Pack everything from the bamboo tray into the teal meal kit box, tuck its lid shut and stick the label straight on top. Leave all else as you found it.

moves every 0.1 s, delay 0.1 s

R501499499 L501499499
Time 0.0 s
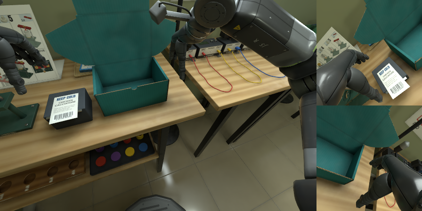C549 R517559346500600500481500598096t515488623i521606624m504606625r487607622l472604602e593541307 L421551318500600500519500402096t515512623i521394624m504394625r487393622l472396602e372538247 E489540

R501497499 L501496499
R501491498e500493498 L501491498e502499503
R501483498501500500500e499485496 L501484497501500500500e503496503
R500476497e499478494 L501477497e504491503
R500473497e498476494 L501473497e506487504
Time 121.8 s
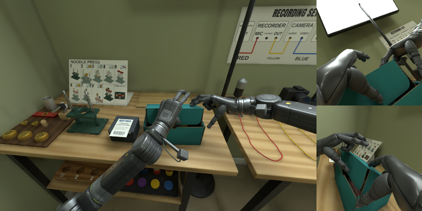C534 R543585356431572502445446564096t515488623i523598626m506606625r490540566l479539560e618547272 L523575355549538578479592468096t516514622i524394624m506394625r490460566l478460559e434622283 E506529

R498514492500499499500 L498501494
R497514492 L498499493t497497501
R498509494 Lt498496501
Ri501495501 Lt498495501
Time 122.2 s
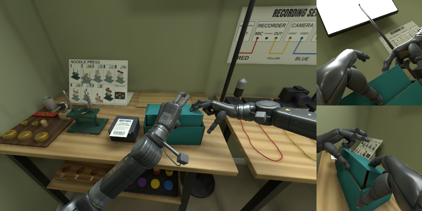C534 R543590354431572502445446564096t515488623i523599626m506606625r490540566l479539560e619549271 L523576353549538578479592468096t514515622i524394624m506394625r490460566l478460559e434624281 E506529

R498501498 Lt498494502
Ri501494502
Ri501493502 Lt499494502
L499498498t500492502i500506501m500504500
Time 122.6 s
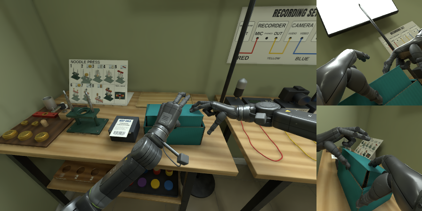C534 R543590353431572502445446564096t515488623i523600626m506606625r490540566l479539560e619550270 L523576353549538578479592468096t514515622i524394624m506394625r490460566l478460559e434624280 E506529

L499496492t500489502i500511501m500509500
R497501498 L498496485t500487502i500514501m500512500
R496503496502498496500 L494497483501498499500t500486501i500512500m500512500
R496505493505498492500i500496500 L488501484502496499500t500488500i500511500m500512500
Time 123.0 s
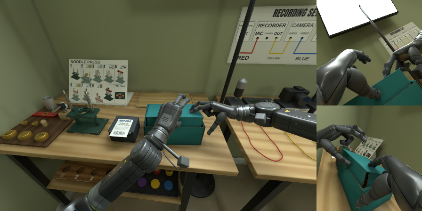C534 R543590353431573501445446564096t515488623i523597627m506606625r490540566l479539560e620550270 L522575349549538578480593468081t515502624i524408626m506404625r490460566l478460559e434625279 E506529

R496505493507497487500i500498500 L478505487503494499500t500489500i500510500m500512500e490511480
R497504494509496485500i500499500 L469509490504493500500t500487500i500511500m500512500e483511475
R497503496509495484500i500498501 L461512492504492499500t500488500i500512500m500512500e480513468
R497504496510496484500 L457513494505491499500t500490500i500512500m500512500
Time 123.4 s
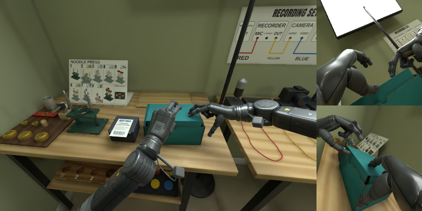C534 R543593351443582506434450556096t515488623i523597626m506606625r490540566l479539560e619547270 L513577345543534583483594470051t515487625i524422626m506420625r490460566l478460559e430629272 E506529

R497503496510496484500 L455514495505490499500t500491500i500506500m500510500
R496504495509496484500i501498500 L454513495505490499500t500492500i500504500m500505500
R496504495507496487500i501499500 L454514495505490499500t500497500m500503500
R496505496505498490500i501500500 L454514495506489498500t500501500i500502500m500501500e498510450
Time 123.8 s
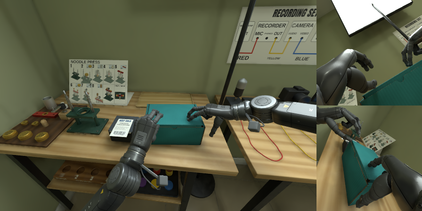C534 R543595350461591515422459547096t515488623i523597627m506606625r490540566l479539560e618540270 L496582344533528590488596474030t515476625i524431626m506431625r490460566l478460559e424634257 E506529

R496506496503499494500 L455516495506489498500t501493499i500505499m500505499r500500499e509511446
R496506496502499497500 L458517494506489498500t500498500i500500499m500501500r499500500e520510443
R496506496i501500500 L463518493505490499500i500499500e527508447
R497504497 L469518492504491499500r500500501e527504455
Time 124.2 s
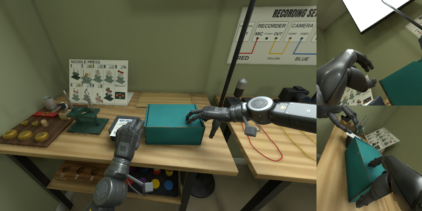C534 R542597349466593518418462544096t515488623i523598626m506606625r490540566l479539560e617538270 L479588342521520596493598481024t515473624i524434625m506434625r490460566l478460559e426638237 E506529

R497504497i500500499 L470519492503492500500m500499500e508499466
L467522490503491500500e475493478
Ri500499500 L464523488505490499500e453487486
Ri501495502 L465522487506490498500
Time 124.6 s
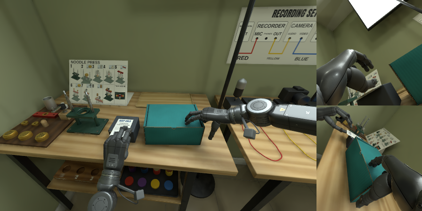C534 R541598349466592518419461544096t515488623i523601625m506607625r490540566l479539560e617538271 L467596339509517598495599484027t515474625i524432625m506432625r490460566l478460559e427638223 E506529

Ri501493502 L470520489506491498500
Ri501495501 L477516495504492499500
Ri502496501 L485512501503494500500
Ri502496501 L492506509
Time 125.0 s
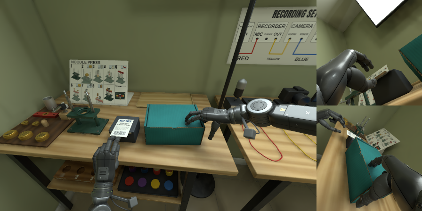C534 R541598349466592519419461544096t515488623i522599626m506606625r490540566l479539560e618538271 L456604336499510600498600490027t515474625i524432625m506432625r490460566l478460559e414633220 E506529

Ri502495501 L498502512
L500499509
Ri501494501
Ri501493502
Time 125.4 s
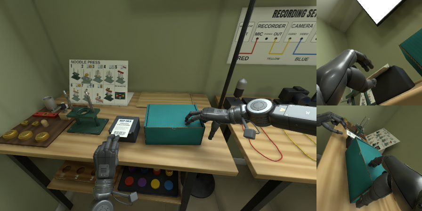C534 R541598349466592518419461544096t515488623i523599626m506606625r490540566l479539560e618538270 L455605339497509600498600491027t515474625i524432625m506432625r490460566l478460559e414634223 E506529

Ri501492502
Ri501493502
hold
L499500500
R499503499 L498500501
Ri502495501
L499500501
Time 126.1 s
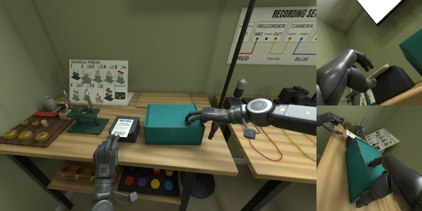C534 R541598349466592519419461544096t515488623i523598626m506606625r490540566l479539560e618539270 L455605339497509600498600491027t515474625i524432625m506432625r490460566l478460559e414634223 E506529

Ri502496501
hold
Ri501496501 Lt500498500i500502500m500501500
R500494499i501497500 L500499506t500494500i500505500m500505500
R501483500 L500500513i500505500
R510474502i501498500 L501500519t500496500i500504500m500505500
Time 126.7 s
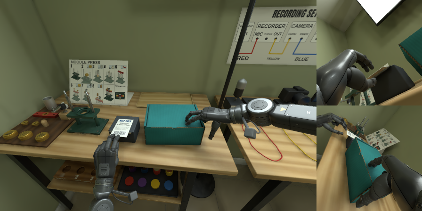C534 R541597349466592518419461544096t515488623i524597626m506606625r490540566l479539560e618538270 L455605340497509600498600491020t515471625i524436626m506435625r490460566l478460559e414634224 E506529

R523471505i500507499 L501501519t500494498i500503499m500502499r500500499
R529477506i499509498 L501500513t500499500i500501500m500501500
R526483505i499507498 L500500506
R516490503 L500499501
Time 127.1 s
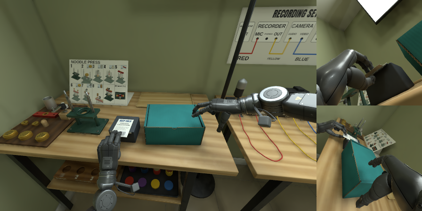C534 R550588351467593518418462544096t515488623i524603625m506606625r490540566l479539560e619534267 L455605347497509600498600491013t515467624i524439625m506438625r490460566l478460559e415635230 E506529

Lr500500501
hold
hold
Lt500496500i500504500m500504500
Lt500494500i500506500m500505500
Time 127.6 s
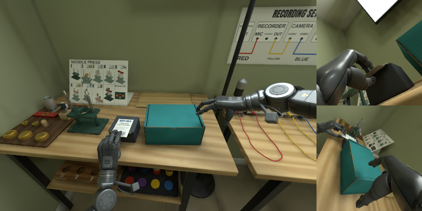C534 R552586351467593518418462544096t515488623i523602625m506606625r490540566l479539560e619534266 L455605347497509600498600491014t515468625i524439626m506438625r490460566l478460559e416635230 E506529

Li500506500m500505500
Lt500495500i500501500m500505500
Lt500495500m500499500
Lt500495500m500499499
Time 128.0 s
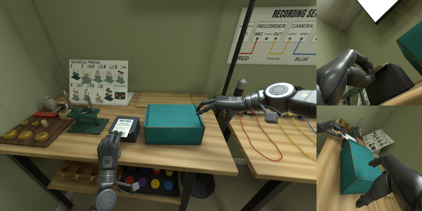C534 R552586351467593518418462544096t515488623i523602625m506606625r490540566l479539560e619534266 L455605347497509600498600491004t515462625i524442626m506443626r490460566l478460559e416635230 E506529

Lt500497498i499505498m500504498r500500499
Lt501491496i498509497m500508497r500500497l501500498
Lt502485493i498512496m499511496
Lt502483492i498513495m499511495r500500497l501499497
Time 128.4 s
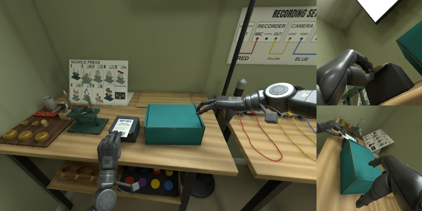C534 R552586351467593518418462544096t515488623i523602625m506606625r490540566l479539560e619534266 L455605347497509600498600491000t515457623i524443626m507443625r490460565l478460559e416635230 E506529

Lr500500497
Lr500500497l500500498
L500494500r500500497l500500498e506502498
L500485501r500500497l500500498
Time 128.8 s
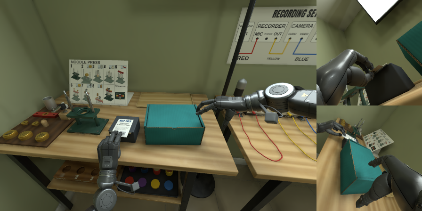C534 R552586351467593518418462544096t515488623i523602625m506606625r490540566l479539560e619534266 L455605347497509600498600491000t516455623i525445625m507445625r490460561l479460555e416635230 E506529

L500475503l500499498
L500468504i497510496r500499497l500499498
L500464506
L501461507l500499498e524507513
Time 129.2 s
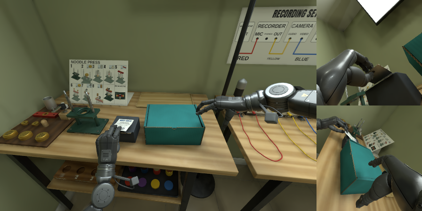C534 R552587351467593518418462544096t515488623i523602625m506606625r490540566l479539560e619534266 L456596348497509600498600491000t515455622i525446625m507445625r490459558l478459552e420636231 E506529

L505463507500499499500r499499499e520505519
L511466507e513502524
L523471508500498500500e508499533
L537474509500496501500r500498499e506496544
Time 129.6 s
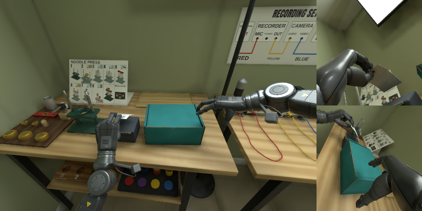C534 R552586351467593518418462544096t515488623i523602625m506606625r490540566l479539560e619534266 L458582351496509599499600491000t515455622i524446625m507445625r490458556l478458551e428638237 E506529

R495497505500501500500 L550479511500496501500e508493551
R488494512501502502500 L556484511500496500500e513489553
R482492519502502503500 L558489511e516486552
R479492521502502503500 L559493511499498500500e519483551
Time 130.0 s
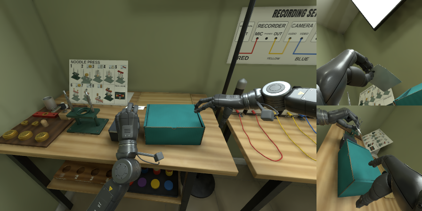C534 R550585354465592519420461545096t515488623i523602625m506606625r490540566l479539560e618534267 L477575355491509599499600491000t515455622i524446625m507445625r490457556l478458551e432636255 E506529

R478490521502502503500 L559496511e522481550
R478490521502502503500 L559496510e531482541
R478490520502503503500 L556495509500500500500e540485528
R479490521503503503500 L554493508500499500500e547486518
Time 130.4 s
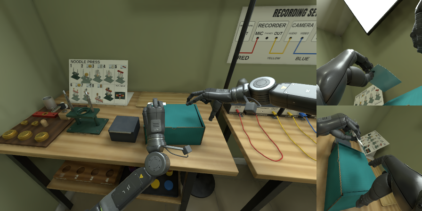C534 R542582362462590522422457546096t515488623i523602625m506606625r490540566l479539560e613534274 L500573360489510599499599490000t515455622i524446625m507445625r490457556l478458551e440629273 E506529

R479490520503503503500 L543498506e535487515
R479491521503502503500 L530505504499499500500e519488514
R478491521502502503500 L514514502498500500500e504494508
R477490522502502503500 L504521501497500500500e499500500
